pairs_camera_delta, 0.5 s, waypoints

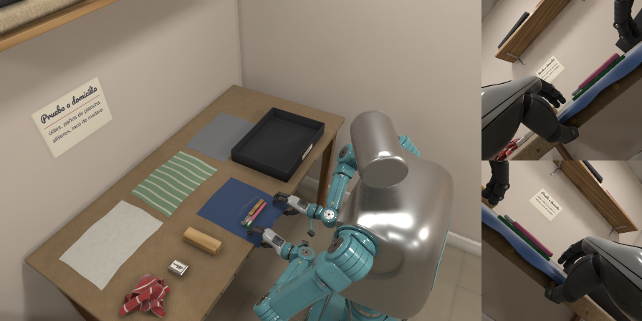R 169 199 1555, -61 22 76, -58 -78 -24, 52, tips 15 15 125, 21 81 125, 4 82 125. L 65 312 1442, -60 21 77, 58 78 24, 53, tips 15 -14 124, 21 -81 125, 4 -82 125. Base. Camera 2006, -6 -73 -68

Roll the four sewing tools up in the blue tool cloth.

R: position x=+6 y=+0 z=-6 grip=-12 thumb thumb_x=+0 thumb_y=+6 thumb_z=+0 index index_x=+0 index_y=-8 index_z=+0 middle middle_x=+0 middle_y=-8 middle_z=+0 | L: position x=+5 y=-1 z=-6 grip=-12 thumb thumb_x=+0 thumb_y=-6 thumb_z=+0 index index_x=+0 index_y=+7 index_z=+0 middle middle_x=+0 middle_y=+8 middle_z=+0 | base forward=+0 left=+0 turn_left=+0.0
